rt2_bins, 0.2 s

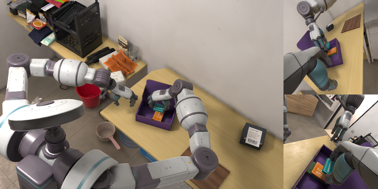R 708 -80 1013, 11 3 -99, -27 96 0, 55, tips 21 20 153, 30 95 154, 6 96 155. L 601 95 1021, 8 6 -99, -59 81 0, 60, tips 22 -17 153, 30 -98 154, 6 -98 154. Base. Camera -293 -599 2486, 53 34 -77, 57 -82 3

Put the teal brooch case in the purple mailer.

0 127 127 122 128 128 126 169 128 128 128 128 128 128 128 128 128 128 128 128 128 128 128 126 128 128 128 128 128 128 128 128 128 128 128 128
